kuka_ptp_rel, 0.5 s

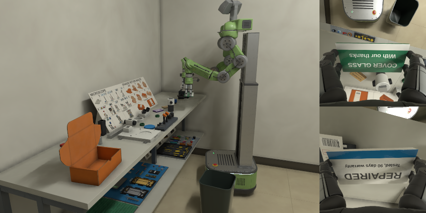R joints 13 -20 60 73 118 150 16, 449 -281 142, 0 0 -100, 0 100 0, 126, tips 18 -91 135, 18 91 135, -18 91 135, -18 -93 135. L joints -15 -36 69 80 119 150 44, 390 115 145, -1 0 -100, 0 100 0, 126, tips 19 83 141, 18 -84 140, -18 -84 140, -18 84 140. Torso joints 743. Base. Camera 281 2264 596, 16 -95 -25, -99 -16 -2

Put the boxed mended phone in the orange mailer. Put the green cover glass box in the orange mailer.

R: PTP_REL {A1 0.02, A2 0.51, A3 -0.31, A4 -0.37, A5 0.13, A6 -0.15, A7 0.11}
L: PTP_REL {A1 -0.04, A2 0.44, A3 -0.13, A4 -0.43, A5 0.01, A6 -0.02, A7 0.05}
SET_base({forward -147.3, left 41.9, turn_left 12.60})
